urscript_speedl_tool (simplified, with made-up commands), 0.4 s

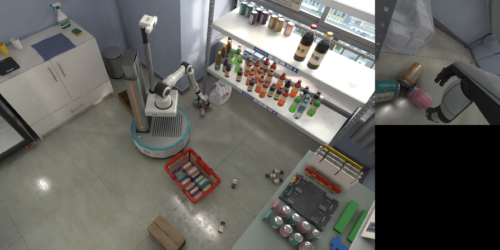R 194 2183 1884, -10 96 -26, 99 8 -8, 84, tips 21 14 177, 34 119 178, 9 119 178, -14 57 94, -30 55 84. Base. Camera 2333, 0 81 59, 100 -1 0

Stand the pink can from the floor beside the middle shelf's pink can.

speedl(in_tool([0.007, 0.001, 0.023, 0.00, 0.00, 0.00]), a=5)
rq_move(98)
set_thumb([0.000, 0.000, 0.000])
set_index([0.000, 0.000, 0.000])
set_middle([0.000, 0.000, 0.000])
set_ring([0.000, 0.000, 0.000])
set_little([0.000, 0.000, 0.000])
set_base([0.000, 0.000, 0.000])
